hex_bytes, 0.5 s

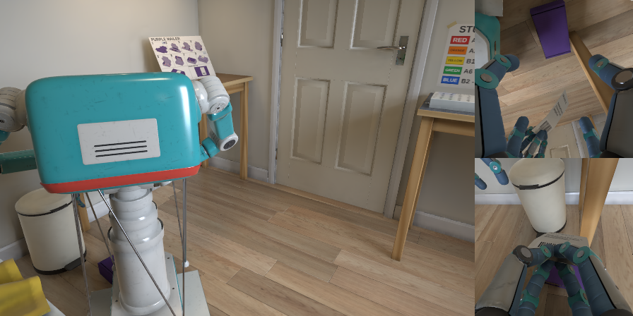R -470 663 1245, -81 49 33, 59 70 40, 0, tips 0 -7 123, 7 0 123, 0 6 124, -5 0 122. L -613 645 1176, 17 94 30, -97 12 19, 100, tips 0 57 123, 57 0 123, 0 -56 123, -57 0 123. Base. Camera 1133, 0 38 92, 100 0 0

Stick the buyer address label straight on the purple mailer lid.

6D199C91E800800800FFF80080080C8008008008008008008008008008C2843A2880080080034F8008008008008008008008008008008008007FE800802
